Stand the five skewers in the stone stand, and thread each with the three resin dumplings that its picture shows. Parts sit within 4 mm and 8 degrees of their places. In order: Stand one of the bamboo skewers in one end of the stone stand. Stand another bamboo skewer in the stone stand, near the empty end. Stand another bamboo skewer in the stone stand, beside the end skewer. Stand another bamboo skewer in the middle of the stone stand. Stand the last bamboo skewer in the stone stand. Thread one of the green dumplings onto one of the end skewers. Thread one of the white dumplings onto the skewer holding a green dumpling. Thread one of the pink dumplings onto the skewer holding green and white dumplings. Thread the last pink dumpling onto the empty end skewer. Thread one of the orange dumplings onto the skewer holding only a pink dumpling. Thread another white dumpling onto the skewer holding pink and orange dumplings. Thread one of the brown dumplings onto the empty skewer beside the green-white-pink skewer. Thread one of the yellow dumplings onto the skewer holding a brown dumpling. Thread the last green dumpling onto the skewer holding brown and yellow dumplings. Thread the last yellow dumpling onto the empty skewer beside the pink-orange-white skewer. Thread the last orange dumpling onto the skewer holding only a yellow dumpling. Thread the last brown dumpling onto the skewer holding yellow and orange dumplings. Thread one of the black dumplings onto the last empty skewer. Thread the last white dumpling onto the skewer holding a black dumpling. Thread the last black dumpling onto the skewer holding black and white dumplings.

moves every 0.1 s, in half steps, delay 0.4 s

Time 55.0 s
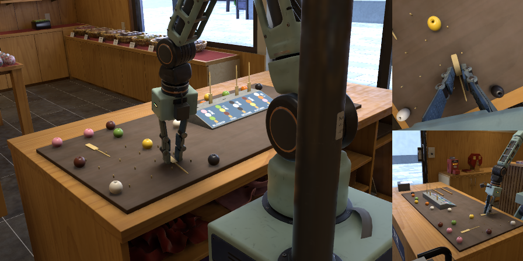C520 R480608496490597520589500546015e525474437

R500478500499502501500
R507464504494510509500
R520458511488522519500
R531462519482532527500
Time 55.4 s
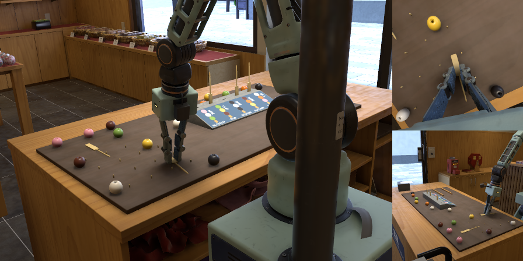C520 R480608496490597520589500546014e525474437

R539470526478536531500
R544482532476538533500
R546488536478538534500
R546490542479540533500
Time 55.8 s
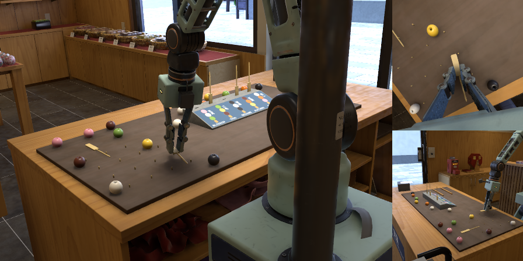C520 R483600498483597516593511535014e531472434

R545490546478538531500e547514537
R546492550478538531500
R545490554479540533500
R539484557479540533500
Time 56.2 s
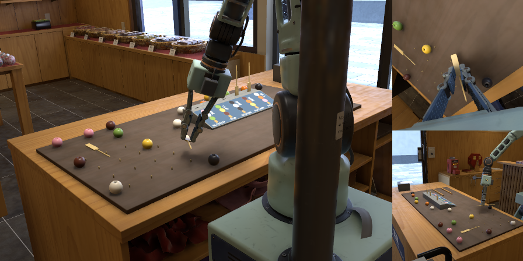C520 R493596505462592507593538504014e540472437

R536482563479538533500
R535480567479538533500
R532478573478540534500
R529476576479540533500
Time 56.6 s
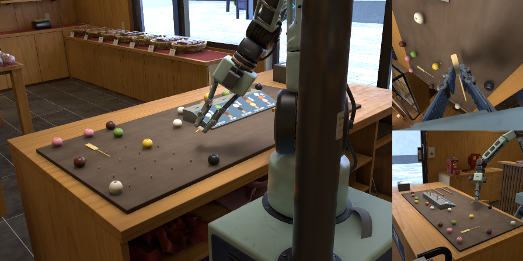C520 R503594516443582507577556470014e550476445

R527478582478540531500
R524480582478538531500
R521482585479540533500
R520484586481540531500
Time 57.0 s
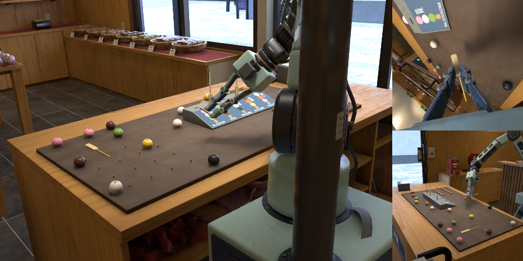C520 R510589532427567513548565441014e559483454

R518488587481540531500
R518492587479540533500
R517498586479540533500
R515502585479540533500
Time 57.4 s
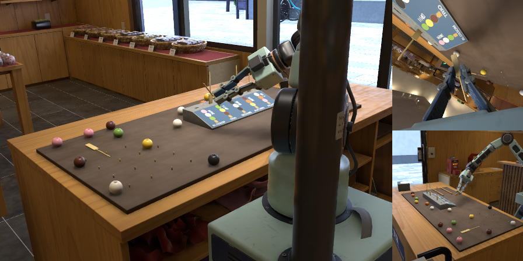C520 R516585550418551526512560421014e566491463

R514508583479540533500
R514510580478540531500
R512514576479540530500
R511518569479540530500
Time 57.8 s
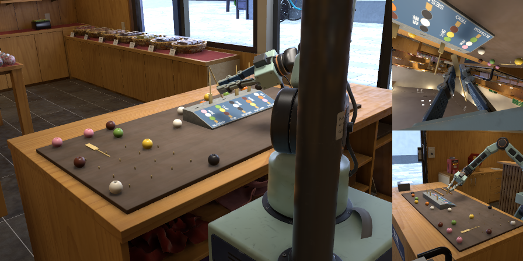C520 R520583569417537543475544414014e571500470

R509522562481538529500
R506520545483530523500
R502516527488522516500
R500512511493514510500
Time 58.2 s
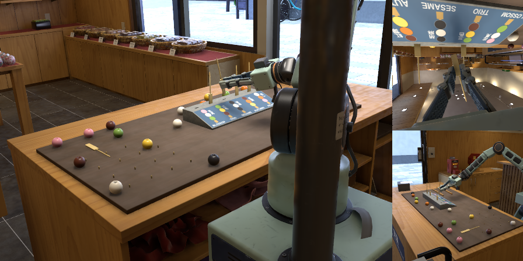C520 R523586586425526561442520421014e574509476

R499506501497506503500
hold
hold
hold
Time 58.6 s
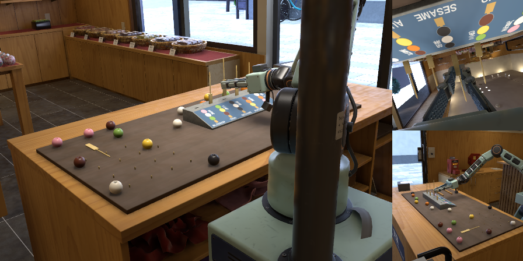C520 R525589595435522573426501433014e575514479

hold
R499504501500498500500
R497508503
R497510503499498501500
R499508501
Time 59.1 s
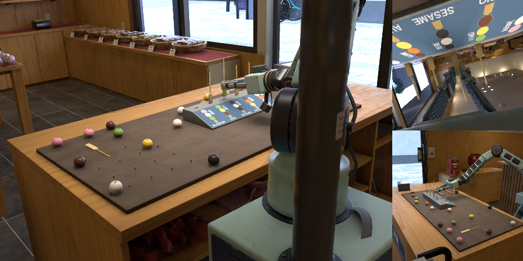C520 R524590595436522573425500434014e575514479

R501508501
R500508500
R500510500
R500510500
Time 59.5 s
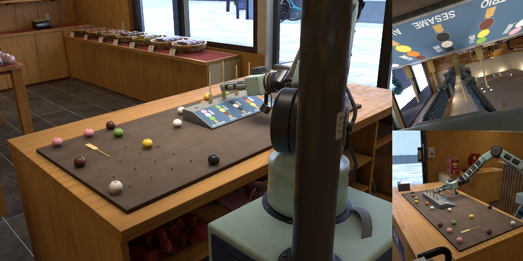C520 R524592595435522572426499433014e575516480

R500512500
R500512500
R500512500
R501512499
